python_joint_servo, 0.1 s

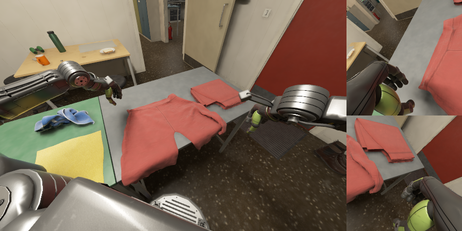R joints 109 50 -103 124 -113 81 -94, 452 -177 960, -5 1 -100, 99 -15 -5, 45, tips 15 18 124, 21 78 125, 4 78 125, -13 78 122, -27 80 109. L joints 97 91 -93 114 71 -62 36, 439 443 941, 0 -1 -100, -99 -14 0, 35, tips 16 -24 124, 21 -73 125, 4 -75 125, -12 -74 122, -28 -75 109. Torso joints 360. Base. Head 18 48. Camera 96 26 1327, 64 21 -74, 31 -95 0
right.servo_j([1.899, 0.875, -1.797, 2.169, -1.976, 1.407, -1.648])
right.gripper.move(0.045)
right.move_thumb(0.015, 0.018, 0.124)
right.move_index(0.021, 0.078, 0.125)
right.move_middle(0.004, 0.078, 0.125)
right.move_ring(-0.013, 0.078, 0.122)
right.move_little(-0.027, 0.080, 0.109)
left.servo_j([1.688, 1.586, -1.624, 1.982, 1.238, -1.081, 0.623])
left.gripper.move(0.035)
left.move_thumb(0.016, -0.024, 0.124)
left.move_index(0.021, -0.073, 0.125)
left.move_middle(0.004, -0.075, 0.125)
left.move_ring(-0.012, -0.074, 0.122)
left.move_little(-0.028, -0.075, 0.109)
torso.move(0.360)
base.move(0.000, 0.000, 0.000)
head.move(0.314, 0.836)

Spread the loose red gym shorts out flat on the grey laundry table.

right.servo_j([1.865, 0.768, -1.801, 2.064, -2.020, 1.441, -1.541])
right.gripper.move(0.041)
right.move_thumb(0.015, 0.023, 0.124)
right.move_index(0.021, 0.075, 0.125)
right.move_middle(0.004, 0.076, 0.125)
right.move_little(-0.027, 0.079, 0.109)
left.servo_j([1.643, 1.534, -1.652, 1.980, 1.121, -1.079, 0.814])
left.gripper.move(0.021)
left.move_thumb(0.017, -0.039, 0.121)
left.move_index(0.021, -0.064, 0.124)
left.move_middle(0.004, -0.069, 0.124)
left.move_ring(-0.012, -0.069, 0.122)
left.move_little(-0.028, -0.070, 0.109)
